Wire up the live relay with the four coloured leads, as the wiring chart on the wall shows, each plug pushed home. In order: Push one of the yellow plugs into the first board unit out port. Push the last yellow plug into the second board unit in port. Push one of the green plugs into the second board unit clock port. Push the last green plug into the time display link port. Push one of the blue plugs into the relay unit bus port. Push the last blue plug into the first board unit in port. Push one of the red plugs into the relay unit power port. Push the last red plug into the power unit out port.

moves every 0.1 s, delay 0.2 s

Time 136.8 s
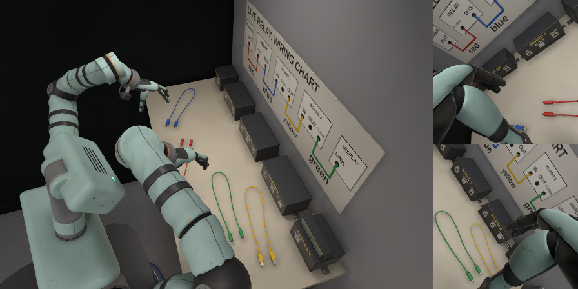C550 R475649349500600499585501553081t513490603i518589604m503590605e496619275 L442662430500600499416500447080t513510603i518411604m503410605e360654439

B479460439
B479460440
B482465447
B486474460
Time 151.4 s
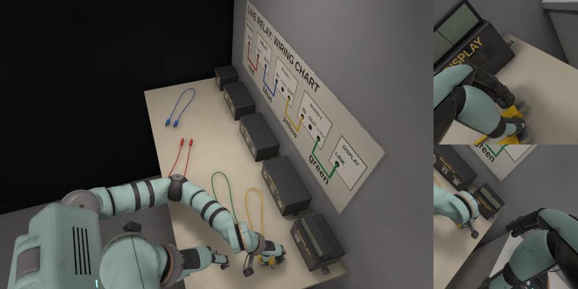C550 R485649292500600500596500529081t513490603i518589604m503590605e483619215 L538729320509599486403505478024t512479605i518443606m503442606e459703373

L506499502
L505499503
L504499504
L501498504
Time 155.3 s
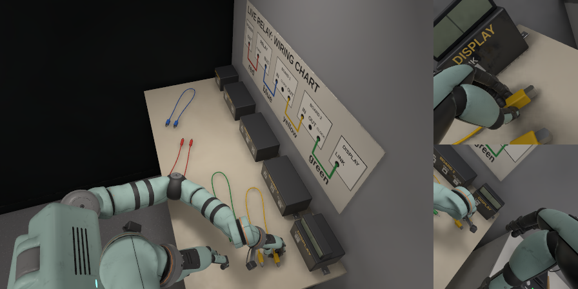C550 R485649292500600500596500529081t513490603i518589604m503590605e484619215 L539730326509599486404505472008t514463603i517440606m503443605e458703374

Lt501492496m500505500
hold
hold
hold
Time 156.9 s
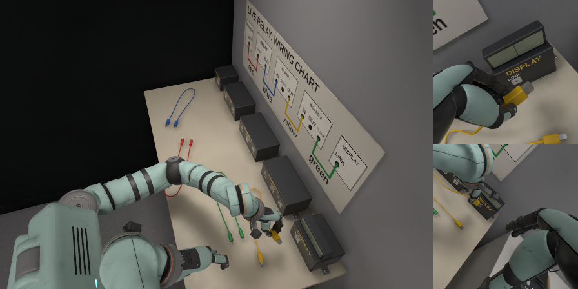C550 R485649292500600500596501529081t513490603i518589604m503590605e484619215 L532699332503595468413487452006t514459601i516438606m503443606e459686380

L486492513489488507500
L486494513488488507500
L486494512488488507500
L486494512489488507500
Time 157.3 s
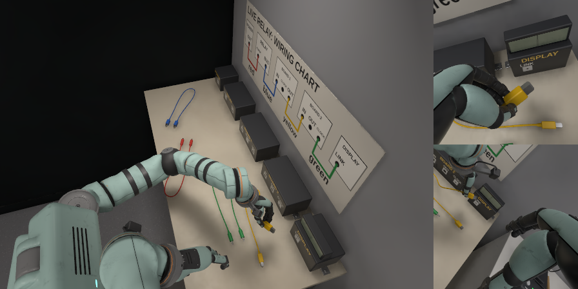C550 R485649292500600500596501529081t513490603i518589604m503590605e484619215 L527695337502588452426469440006t514459601i516438606m503443606e455682386

L486495512489488507500
L486495512488488507500
L486494512488488507500
L486494512489488507500
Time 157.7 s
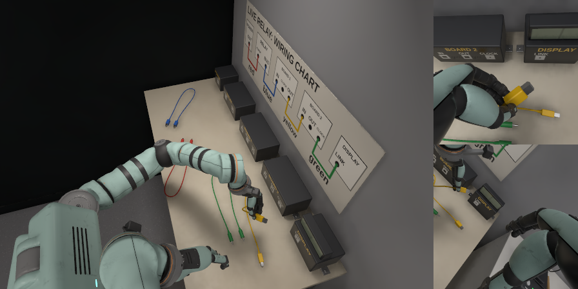C550 R485649292500600500596501529081t513490603i518589604m503590605e484619215 L521693342504578437442451435006t514459601i516438606m503443606e449680393

L485495512489488507500
L485495512488488507500
L486495512489488506500
L486495511489488506500
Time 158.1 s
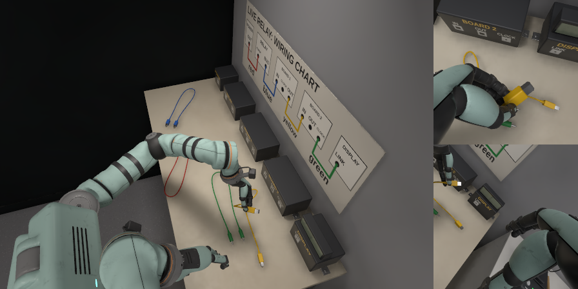C550 R485649292500600500596501529081t513490603i518589604m503590605e484619215 L515691347510566425461434436006t514459601i516438606m503443606e442678399

L486494511488488507500
L485494511488488507500
L485495511489488507500
L485495511489488507500
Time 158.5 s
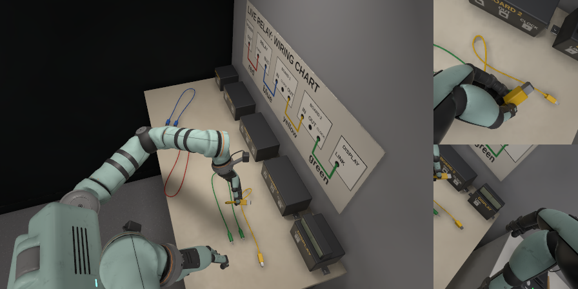C550 R485649292500600500596501529081t513490603i518589604m503590605e484619215 L509689353519553417480420444006t514459601i516438606m503443606e434676404

L486495511488488507500e481501508
L486495510488488507500e482501507
L487495509490489506500e482495506
L488495508492491505500e482490505
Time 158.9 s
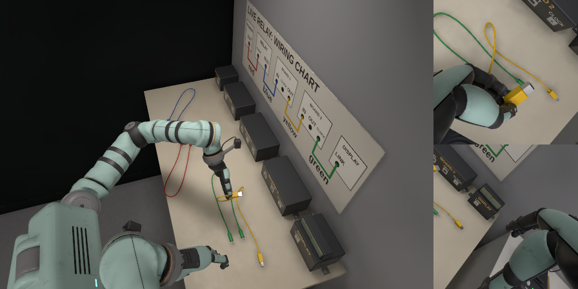C550 R484649292500600500596500529081t513490603i518589604m503590605e484619215 L504687358531540414498410457006t514459601i516438606m503443606e424675409

L492496504495495503500e491492502
hold
L500499499
hold
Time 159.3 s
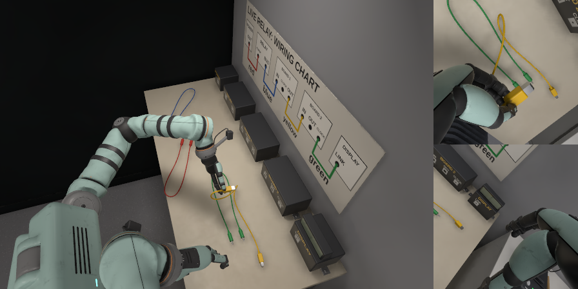C550 R484649292500600500596500529081t513490603i518589604m503590605e484619215 L499686362540532414510405470006t514459601i516438606m503443606e416672411

L499498499500500500500
hold
hold
hold
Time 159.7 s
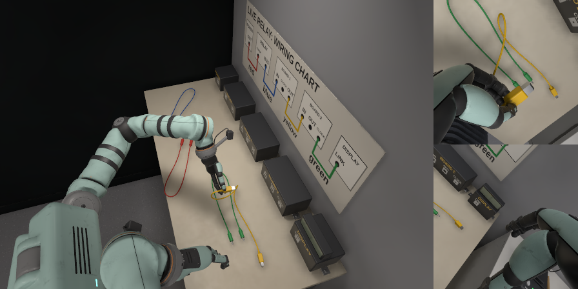C550 R485649292500600500596501529081t513490603i518589604m503590605e484619215 L499686362540532414510405470006t514459601i516438606m503443606e416672411

B501506500
B504517500
B507530499
B509542500
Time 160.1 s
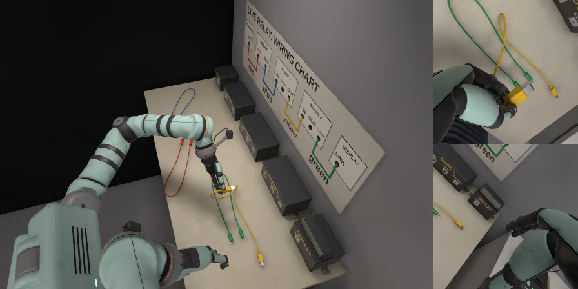C550 R485649292500600500596500529081t513490603i518589604m503590605e483619216 L499685362540532414510405470006t514459601i516438606m503443606e416672412

B511551500
B512556500
B513559499
B513558499
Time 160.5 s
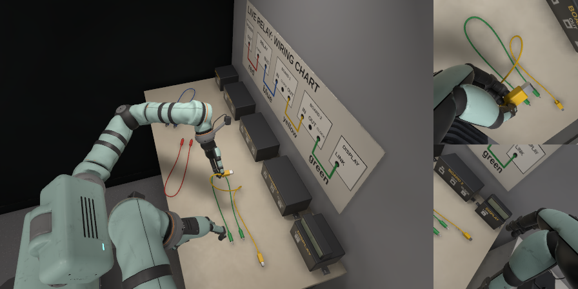C550 R483649311500600500596501529081t513490603i518589604m503590605e482619234 L498686380539532414510405470006t514459601i516438606m503443606e415672430

B511554500
B510547500
B508538500
B506526500
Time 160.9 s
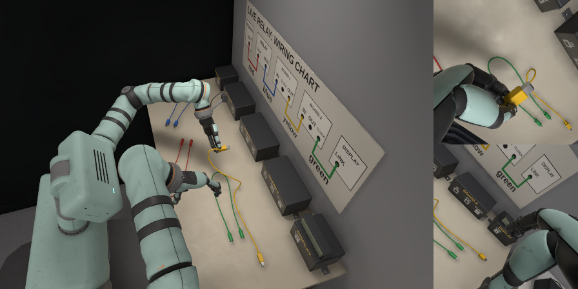C550 R481649337500600499596501528081t513490603i518589604m503590605e480619259 L496686406539531414510405470006t514459601i516438606m503443606e413672456

B503512500
hold
hold
hold
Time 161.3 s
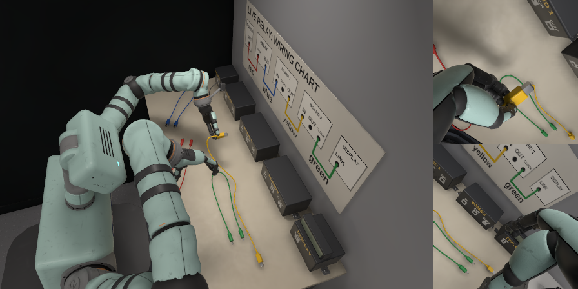C550 R480649350500600499596501528081t513490603i518589604m503590605e479619271 L495686419539531413510405470006t514459601i516438606m503443606e412672468

hold
hold
hold
hold
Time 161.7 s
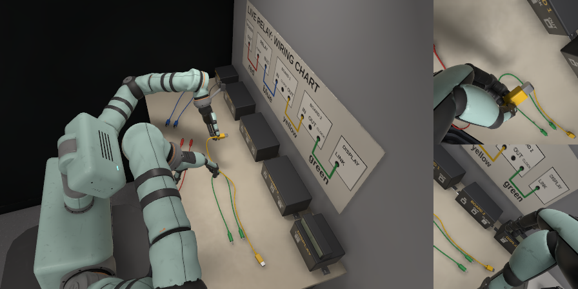C550 R480649348500600500596500528081t513490603i518589604m503590605e479619272 L495685418539532414510405470006t514459601i516438606m503443606e412672468

hold
hold
hold
L502511501499499499500
